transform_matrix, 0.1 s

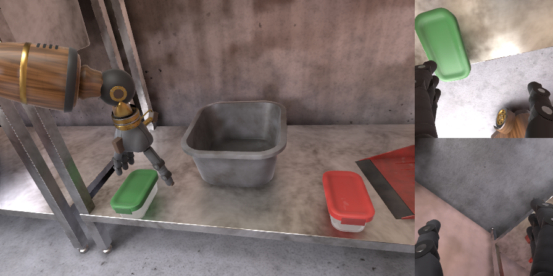R 579 -237 349, 0 0 -100, 0 100 0, 126, tips 0 -75 145, 23 74 147, 0 74 147, -23 74 147. L 290 513 173, 3 6 -100, 46 -89 -4, 126, tips 0 76 145, 23 -74 147, 0 -74 147, -23 -74 147. Camera 183 -57 572, 40 76 -51, 84 -53 -13
right matrix: -1.000 0.000 0.000 0.579 0.000 1.000 0.000 -0.237 0.000 0.000 -1.000 0.349; gripper: 0.126; thumb: 0.000 -0.075 0.145; index: 0.023 0.074 0.147; middle: 0.000 0.074 0.147; ring: -0.023 0.074 0.147
left matrix: 0.887 0.460 0.031 0.290 0.458 -0.887 0.062 0.513 0.056 -0.041 -0.998 0.173; gripper: 0.126; thumb: 0.000 0.076 0.145; index: 0.023 -0.074 0.147; middle: 0.000 -0.074 0.147; ring: -0.023 -0.074 0.147

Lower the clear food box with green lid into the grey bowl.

left matrix: 0.816 0.574 0.072 0.277 0.569 -0.818 0.083 0.555 0.107 -0.027 -0.994 0.144
